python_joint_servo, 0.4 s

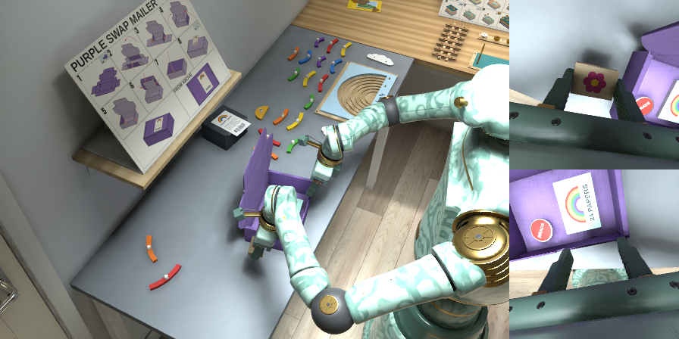R joints 55 23 -60 111 90 -132 115, 462 -86 117, 27 1 -96, 1 -100 -1, 62. L joints 70 32 -71 94 88 -107 96, 549 166 111, 26 3 -97, 9 -100 -1, 54. Torso joints 337. Base. Camera 307 901 1272, 22 -63 -74, -95 -31 -1
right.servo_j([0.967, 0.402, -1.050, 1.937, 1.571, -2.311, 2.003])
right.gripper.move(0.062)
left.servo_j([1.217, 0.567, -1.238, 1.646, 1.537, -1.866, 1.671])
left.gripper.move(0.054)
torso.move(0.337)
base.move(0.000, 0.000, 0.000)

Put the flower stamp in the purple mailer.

right.servo_j([0.902, 0.612, -0.976, 2.107, 1.628, -2.292, 1.956])
left.servo_j([1.267, 0.303, -1.282, 1.476, 1.522, -1.889, 1.692])
left.gripper.move(0.044)
